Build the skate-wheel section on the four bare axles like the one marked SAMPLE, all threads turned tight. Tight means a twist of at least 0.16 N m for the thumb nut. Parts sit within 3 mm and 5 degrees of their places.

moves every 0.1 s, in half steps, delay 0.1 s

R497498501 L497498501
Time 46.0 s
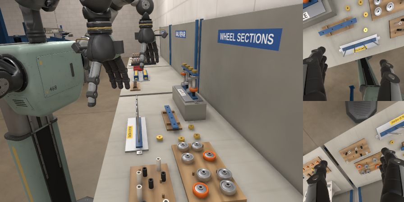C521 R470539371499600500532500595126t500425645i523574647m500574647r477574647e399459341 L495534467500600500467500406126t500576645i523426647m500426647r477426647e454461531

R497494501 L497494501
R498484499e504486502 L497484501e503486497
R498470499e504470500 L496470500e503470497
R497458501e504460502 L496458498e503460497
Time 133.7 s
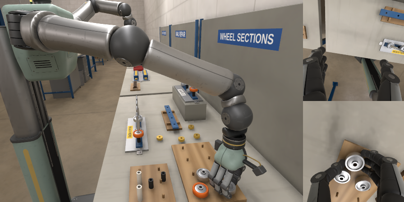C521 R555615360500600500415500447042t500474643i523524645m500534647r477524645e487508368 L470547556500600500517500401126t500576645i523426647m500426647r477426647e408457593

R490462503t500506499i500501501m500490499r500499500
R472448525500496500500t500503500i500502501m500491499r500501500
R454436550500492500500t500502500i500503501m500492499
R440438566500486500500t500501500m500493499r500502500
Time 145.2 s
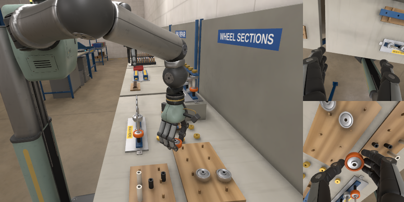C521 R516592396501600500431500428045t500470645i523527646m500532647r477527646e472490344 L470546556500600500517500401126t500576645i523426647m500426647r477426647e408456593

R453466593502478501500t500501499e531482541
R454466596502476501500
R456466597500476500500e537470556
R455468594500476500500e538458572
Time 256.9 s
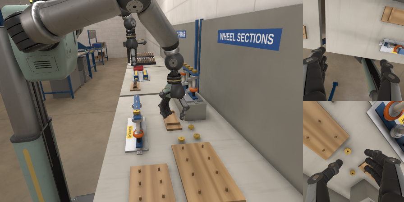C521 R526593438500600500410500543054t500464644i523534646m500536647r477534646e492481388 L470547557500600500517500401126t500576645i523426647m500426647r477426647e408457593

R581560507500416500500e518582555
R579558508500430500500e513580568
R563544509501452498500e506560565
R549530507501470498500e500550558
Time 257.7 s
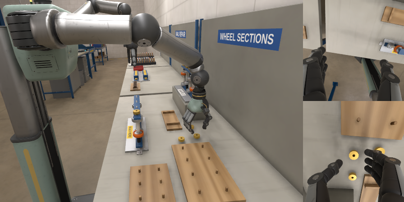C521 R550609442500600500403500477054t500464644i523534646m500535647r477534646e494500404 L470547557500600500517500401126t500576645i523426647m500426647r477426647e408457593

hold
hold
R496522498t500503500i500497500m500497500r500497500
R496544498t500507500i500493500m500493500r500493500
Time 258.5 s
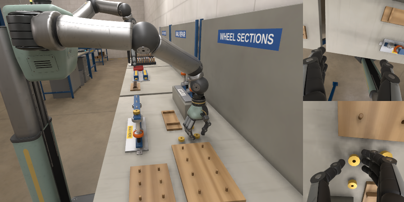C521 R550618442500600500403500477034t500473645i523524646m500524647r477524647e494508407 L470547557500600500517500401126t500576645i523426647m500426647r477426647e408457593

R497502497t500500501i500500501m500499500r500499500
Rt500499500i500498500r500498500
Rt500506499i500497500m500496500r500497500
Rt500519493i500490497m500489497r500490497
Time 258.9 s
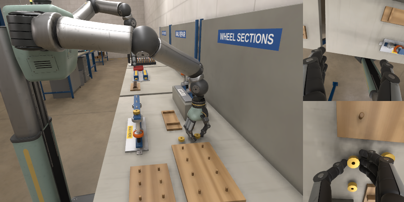C521 R550619442500600500403500477028t500476645i523521647m500522647r477520646e494509407 L470547557500600500517500401126t500576645i523426647m500426647r477426647e408457593

R496494498t500530486i500485494m500483494r500485494
R496488498i500486495m500482493r500486495
R497476497t500521490i500491497m500477492
R494460498500498500500t500511496i500498500m500477493r500498500
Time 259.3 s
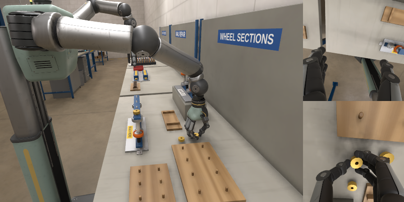C521 R549618442500600500403500477021t500489640i523507642m500528648r477506641e494507406 L470547557500600500517500401126t500576645i523426647m500426647r477426647e408457593

R471440501500480500500t500504499i500503502m500478494r500503502
R443428502500460500500t500500501i500506503m500481495r500506503
R426428502500434500500t500498501i500507503m500484496r500507503
R418436505500414500500t500498501i500507502m500487496r500507502
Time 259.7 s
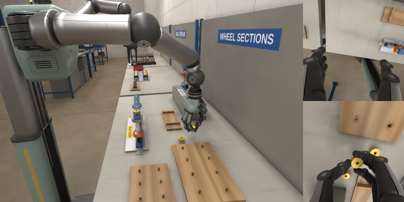C521 R542605443500600500410500457023t500485643i523509643m500525648r477508643e494494395 L470547557500600500517500401126t500576645i523426647m500426647r477426647e408457593

R420446506500404500500t500499501i500506502m500489497r500506502
R426452506499400502500t500500501m500491498e490438483
R430458506499400502500t500501500m500490498e490450487
R436462504499398502500m500493498e491464485
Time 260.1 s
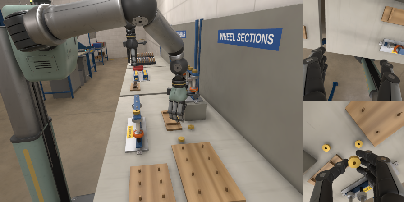C521 R525593444500600500462500408024t500480645i523515646m500521647r477514645e492480388 L470547557500600500517500401126t500576645i523426647m500426647r477426647e408457593

R438464503500398500500r500501501
R438464505500400500500i500501501m500495499
R436464504497400501500t500502499i500502501r500502501
R433464505497398501500m500496499r500501500
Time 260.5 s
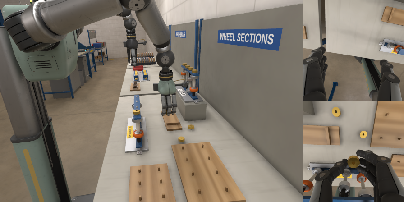C521 R511586445500600500537500407024t500479645i523516646m500521647r477516646e489471386 L470547557500600500517500401126t500576645i523426647m500426647r477426647e408457593

R428462507500398500500
R422460507500400500500r500501500
R413460506499408502500t500503499e480450507
R411462507499416502500t500504499i500499500m500495499r500499500
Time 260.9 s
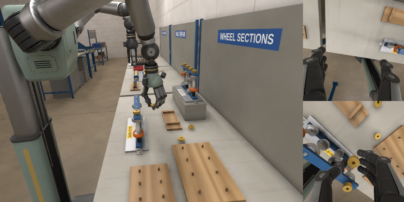C521 R495577447501600500591499458025t500478645i523517647m500521647r477517646e485460387 L470547557500600500517500401126t500576645i523426647m500426647r477426647e408457593

R422474505499440502500t500505498i500499499m500494498
R438486503500464500500
R467494502500484500500
R489498500t500505499
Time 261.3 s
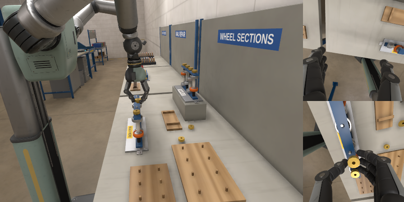C521 R480573448501600500600499497024t500479645i523516646m500521647r477516646e483456388 L470547557500600500517500401126t500576645i523426647m500426647r477426647e408457593

Rt500506498i500499500m500492498r500498499
Rt500507498i500498500
R499502497
R498514506i500499500
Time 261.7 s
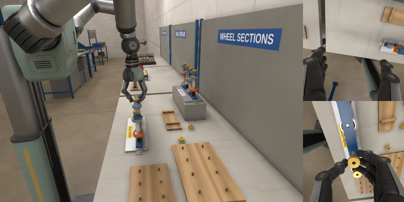C521 R480573449500600500600500497024t500480645i523515646m500521647r477514646e483456388 L470547557500600500517500401126t500576645i523426647m500426647r477426647e408457593

R497528512502500501500t500505499m500493498
R499526508t500503499i500501500r500501500
R499516502t500502499i500502500m500494498
R498508499
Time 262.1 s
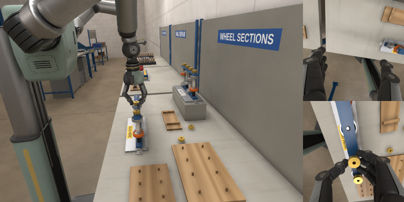C521 R480578451500600501600500497024t500480645i523515646m500521648r477514645e485460391 L470547557500600500517500401126t500576645i523426647m500426647r477426647e408457593

R497508497501502498500t500502500r500501501
R497504497501506498500t500505499i500499500m500493498
R497500497500514500500t500509498i500498500m500492498r500498500
R499502497502540501500t500510497i500497500r500497499
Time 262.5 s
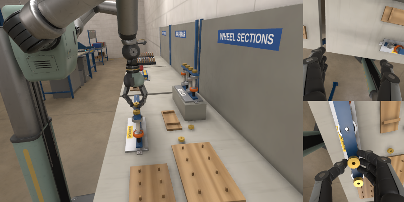C521 R479579451501600501600499494024t500479645i523516646m500520647r477516646e486461391 L470546557500600500517500401126t500576645i523426647m500426647r477426647e408457593

R498502499502568501500t500507498i500499500r500498499e503508499
R499500497500594500500t500505498m500493498r500500499
R501500498500610500500t500503499i500502500m500494498r500502500
R501500498503616499500t500502500m500494499r500502501
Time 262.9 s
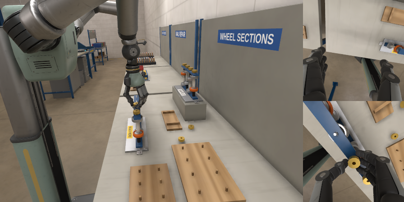C521 R479579451501600500581500441024t500480645i523514646m500521647r477513645e487463391 L470547557500600500517500401126t500576645i523426647m500426647r477426647e408457593

R499500497503618499500m500495499r500502501e505518498
R499500497500616500500t500504499m500493499r500500501
R500502500500616500500m500494498
R500502500502616501500m500495499r500501500e506518496
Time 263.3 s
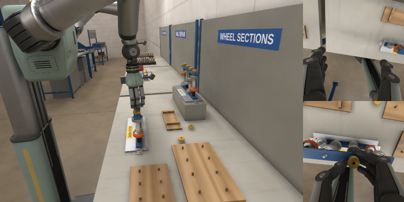C521 R480579451501600500507500400024t500479645i523516646m500520647r477515646e488467390 L470547557500600500517500401126t500576645i523426647m500426647r477426647e408457593

R501500498502618501500t500503499r500501500
R499500497502618501500t500502499i500501500m500495499
R499500497501618498500
R499500497501616498500t500503499e503514497
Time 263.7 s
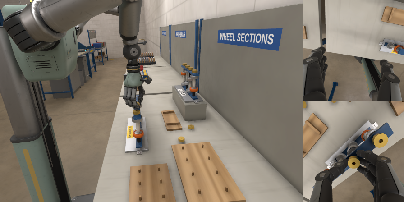C521 R480579451500600499427499432024t500479645i523516646m500521647r477516646e489471388 L470547557500600500517500401126t500576645i523426647m500426647r477426647e408457593

R501500498502618501500t500505498i500499500m500493498r500499499
R500500496502618501500t500507498i500498500m500492498r500498499
R500500496500616500500t500508498m500491498e504514491
R500500496500616500500i500498500r500498500
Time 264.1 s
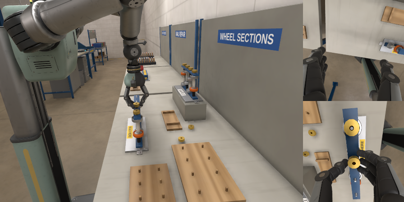C521 R480579451499600500401499513024t500480645i523516646m500521647r477515646e490474386 L470547557500600500517500401126t500576645i523426647m500426647r477426647e408457593

R499500497501618498500
R497500497501618498500t500505499m500492498r500499500e503516493
R497500497502616501500t500503499i500501500m500493498r500501500
R497500497502614501500t500502499i500502500r500502500e500510494
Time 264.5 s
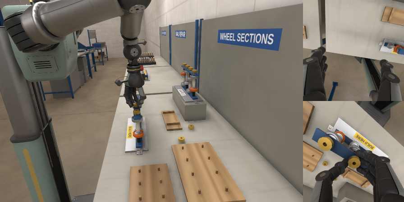C521 R480579450499600500447500585024t500480645i523514646m500521647r477513646e490478384 L470547557500600500517500401126t500576645i523426647m500426647r477426647e408457593

R497500497500616500500t500501499m500494498e498488504
R499500497501618498500r500502501
R497500497501616498500e502506496
R497500497502616501500t500505499m500492498r500499500
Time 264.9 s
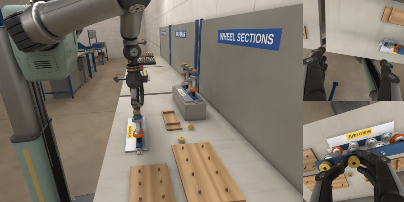C521 R480579450500600501531500595025t500479645i523516646m500521647r477515646e490477384 L470547557500600500517500401126t500576645i523426647m500426647r477426647e408457593

R499500497502610501500t500508498i500498500m500491498r500497499e502512496
R499500497502568501500t500509498
R499500497500524500500t500508498
R499500497t500506498m500492498r500499500
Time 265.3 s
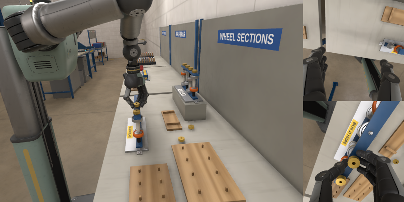C521 R479579450499600501581500559023t500480645i523515646m500521647r477514645e490479383 L470547557500600500517500401126t500576645i523426647m500426647r477426647e408457593

Rt500504499i500501500m500493498r500501500
Rt500502499m500495498
R499498497t500501500i500501500m500498500r500501500
R497496497498498499500t500501500m500501500
R497496497498496499500t500500499
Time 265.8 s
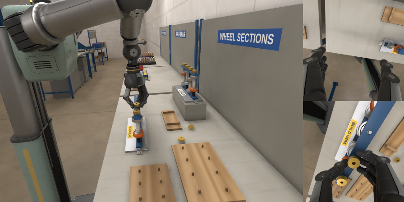C521 R480579450499600501581500559025t500479645i523515646m500521647r477514645e490478384 L470547557500600500517500401126t500576645i523426647m500426647r477426647e408457593

R499498497500492500500t500499500i500501500m500501500r500501500
R499498497500466500500i500502500m500501500r500502500
R499498497500434500500t500497500i500504500m500503500r500504500
R499498497500408500500t500493500i500508501m500506500r500509501e498486506
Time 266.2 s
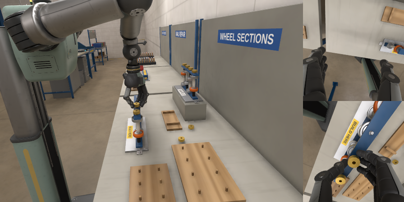C521 R480579450500600500569500573028t500478645i523516646m500523648r477515645e490478384 L470547557500600500517500401126t500576645i523426647m500426647r477426647e408457593

R499500497500396500500i500508501m500504500r500509501
R498500499500392500500t500496500m500501499r500508501
R499500497498390499500i500504500e498484504
R499498497498388499500
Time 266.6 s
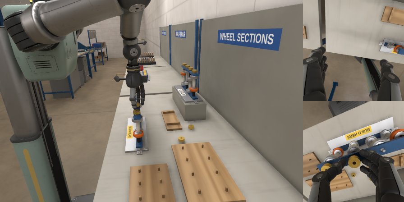C521 R480579450500600500498500600037t500472645i523524647m500527647r477524646e490475385 L470547557500600500517500401126t500576645i523426647m500426647r477426647e408457593

R498498499500390500500
R498498499500390500500e497484503
R501498498500390500500
R498498499498390499500
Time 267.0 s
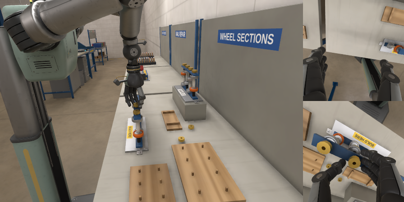C521 R480579450500600500424500565036t500472645i523526647m500526647r477526647e489471386 L470547557500600500517500401126t500576645i523426647m500426647r477426647e408457593

R498498499500390500500e496484509
R498500499500390500500
R498500499500390500500
R498498499498390499500
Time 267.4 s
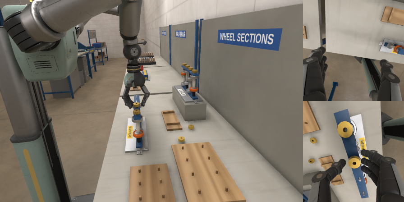C521 R480579451500600500401500488036t500472645i523526647m500526647r477526647e488468388 L470547557500600500517500401126t500576645i523426647m500426647r477426647e408457593

R498498499498390499500e496480509
R496500498500390500500
R496500498500390500500
R496498498500390500500e495484511
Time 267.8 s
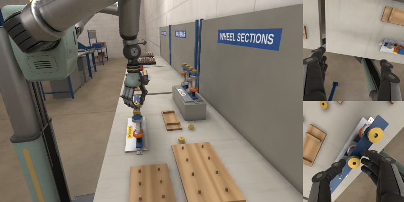C521 R480579451500600500442500418036t500472645i523526647m500526647r477526647e487465390 L470547557500600500517500401126t500576645i523426647m500426647r477426647e408457593

R496498498500390500500
R496498498500392500500
R497500497498392499500e494482508
R497500497498388499500
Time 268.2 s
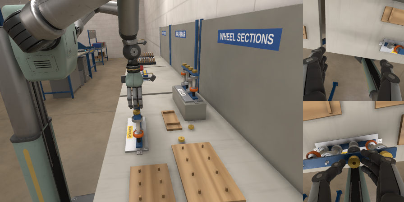C521 R480579451500600500520500402036t500472645i523526647m500526647r477526647e486461392 L470547557500600500517500401126t500576645i523426647m500426647r477426647e408457593

R496498498500388500500
R497498497500392500500e494484508
R498498495500390500500
R497498497500388500500
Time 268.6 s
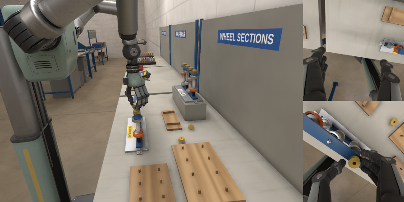C521 R480579451500600500586500450036t500472645i523526647m500526647r477526647e485457394 L470546557500600500517500401126t500576645i523426647m500426647r477426647e408457593

R497500497500398500500e493486512
R499500497500438500500
R499498497500478500500
hold
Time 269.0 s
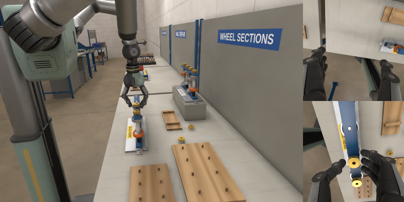C521 R479579451500600500600500507036t500472645i523526647m500526647r477526647e484455396 L470547557500600500517500401126t500576645i523426647m500426647r477426647e408457593

hold
R499500497500502500500t500502500i500498500m500498500r500498500
R499500497500504500500t500506500i500495500m500495500r500495500
Rm500495500
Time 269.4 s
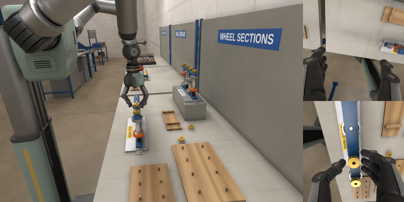C521 R480579451500600500600500507035t500473645i523525647m500525647r477525647e484455395 L470547557500600500517500401126t500576645i523426647m500426647r477426647e408457593

R497498497500508500500t500506500i500495500m500495500r500495500
R497498497500536500500t500505500i500495500m500495500r500495500
R498500499501566498500t500509497i500496499m500495499r500496499
R498500499501590498500t500520492i500491497m500489496r500491497
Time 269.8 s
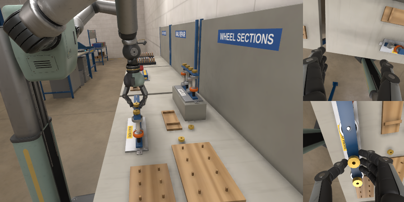C521 R479579451500600500599500488025t500479645i523519647m500521647r477519647e484457395 L470547557500600500517500401126t500576645i523426647m500426647r477426647e408457593

R499500497502604501500t500526487i500488495m500485494r500488495e506516492
R501498498502610501500t500521490i500492497m500486495r500492497
R502498496500610500500t500518492i500495499m500484495r500495499
R502498494500610500500t500514495i500500501m500486497r500500501
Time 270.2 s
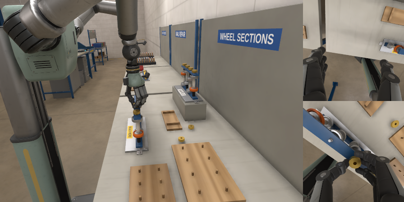C521 R479579451500600500562500422022t500483644i523509643m500523647r477509643e486461393 L470547557500600500517500401126t500576645i523426647m500426647r477426647e408457593

R502498494501610498500t500511496i500502502m500487497r500502502e506514490
R500498494501610498500t500509497i500504501m500488497r500504501
R500498494502610501500t500507498i500504502m500490498r500504502
R500498494502610501500t500505498i500505501m500492498r500505501e505516489
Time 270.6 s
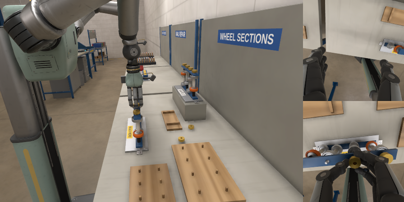C521 R480579451500600500484500401023t500482644i523511644m500522647r477511644e487464390 L470547557500600500517500401126t500576645i523426647m500426647r477426647e408457593

R500498494500610500500t500503499i500504501m500493498r500504501
R498500495500610500500t500502499i500504501r500504501
R498500495503610499500t500503499m500493498e504516491
R500498496503610499500t500507498i500500501m500492498r500500501
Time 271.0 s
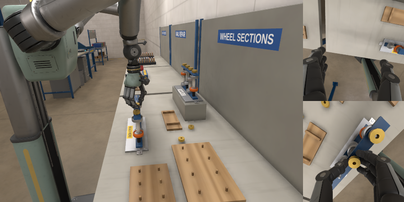C521 R480579451500600500416500445024t500480645i523516646m500522647r477515646e488467388 L470547557500600500517500401126t500576645i523426647m500426647r477426647e408457593

R500498496502610501500t500510496i500498499m500491497r500498499
R500500496500610500500t500511496i500497499m500490497r500497499e504516495
R497500497500610500500t500509497
R497498497500610500500
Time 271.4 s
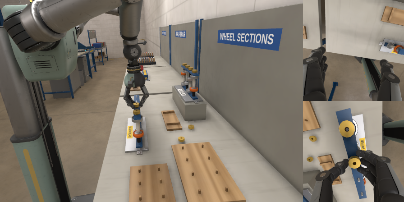C521 R480579450500600500403500525023t500482644i523514645m500522647r477514645e489471387 L470547557500600500517500401126t500576645i523426647m500426647r477426647e408457593

R497498497503610499500e502514494
R497498497503610499500t500507498
R497498497502610501500m500491498
R496500498500608500500t500506498i500501500r500501500e504512502
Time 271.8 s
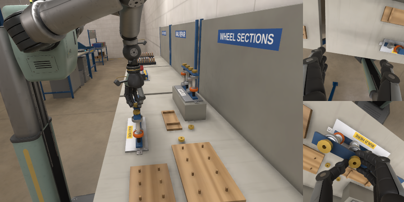C521 R480579450500600500453500588023t500481645i523514645m500522647r477513645e490475384 L470546557500600500517500401126t500576645i523426647m500426647r477426647e408457593

R498500499500610500500m500492498
R498498499500610500500t500505498
R498498499503610499500i500501501m500491498e502514496
R499500497503610499500
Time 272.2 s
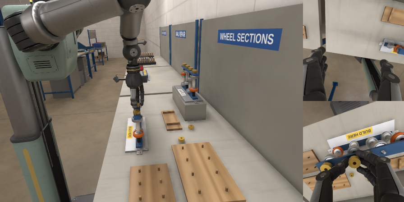C521 R479579450500600500533500595024t500481645i523514645m500522647r477514645e490477384 L470547557500600500517500401126t500576645i523426647m500426647r477426647e408457593

R499500497500604500500t500507498m500490497
R499498497500564500500i500499499
hold
Rm500491498
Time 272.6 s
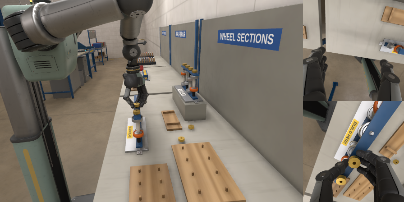C521 R479579450500600500580500560024t500481645i523515645m500522647r477514645e491480383 L470547557500600500517500401126t500576645i523426647m500426647r477426647e408457593

R499500497500500500500
hold
Rt500505498m500493498
Rt500502499m500498499
R502498496500496500500t500499500m500501500e498494504
Ri500501500r500501500e498494504
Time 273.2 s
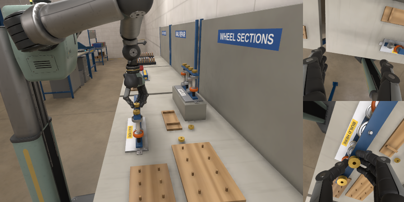C521 R479579450499600500580500560025t500480645i523514645m500522647r477514645e491479384 L470547557500600500517500401126t500576645i523426647m500426647r477426647e408457593

R499500497501492498500t500499500i500502500m500501500r500502500
R499500497501464498500t500499500m500501500
R499498497500434500500t500497500i500504500m500503500r500504500
R499498497500412500500t500493500i500508501m500506500r500508501e497486503
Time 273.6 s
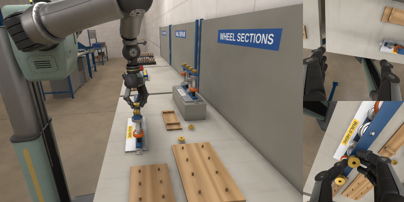C521 R480579450500600500567500574028t500478645i523516645m500523647r477516645e490478384 L470547557500600500517500401126t500576645i523426647m500426647r477426647e408457593

R499500497498398499500t500492499i500508501m500504499r500509501
R499498497498390499500t500496499i500507501m500501499
R499498497500388500500t500499500e497488503
R499498497500390500500i500503501m500499500r500502501
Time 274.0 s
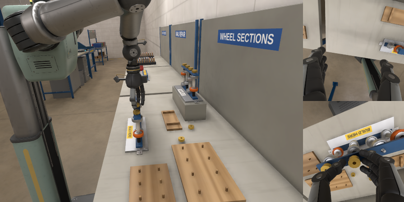C521 R480579450500600500496500600038t500472644i523524646m500527646r477524646e490475385 L470547557500600500517500401126t500576645i523426647m500426647r477426647e408457593

R498500499498392499500
R498500499498388499500e498486510
R500498500500390500500
R498498499499392502500e497484507
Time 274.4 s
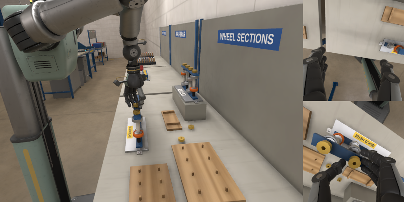C521 R480579450500600500423500564036t500472645i523526647m500526646r477526647e489472386 L470547557500600500517500401126t500576645i523426647m500426647r477426647e408457593

R499498497498390499500
R500498500498390499500
R498500499500392500500e496486509
R498500499500390500500
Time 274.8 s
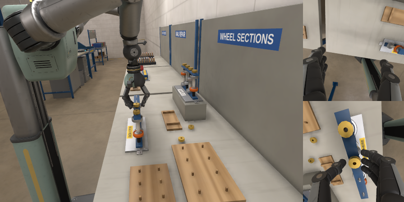C521 R480579451500600500401500487036t500473645i523526647m500526646r477526647e489469388 L470547557500600500517500401126t500576645i523426647m500426647r477426647e408457593

R496498498500388500500
R496498498500390500500e494482510
R496500498498390499500
R496498498498392499500
